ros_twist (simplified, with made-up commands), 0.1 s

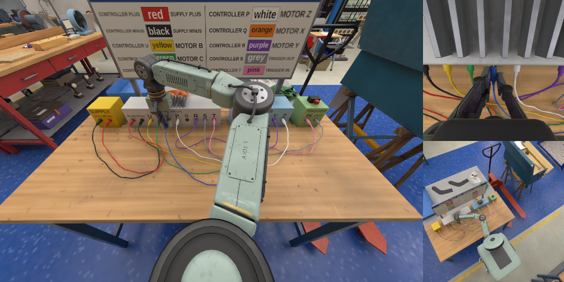R 744 208 61, 3 0 -100, 1 -100 0, 12. Base. Head 0 46. Camera 236 0 478, 69 0 -72, 0 -100 0

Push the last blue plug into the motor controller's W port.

twist: {linear: {x: 0.033, y: 0.001, z: 0.000}, angular: {x: 0.00, y: 0.00, z: 0.00}}
gripper: {position: 0.000}
cmd_vel: {linear: {x: 0.000, y: 0.000}, angular: {z: 0.00}}
head: {pan: 0.00, tilt: 0.00}
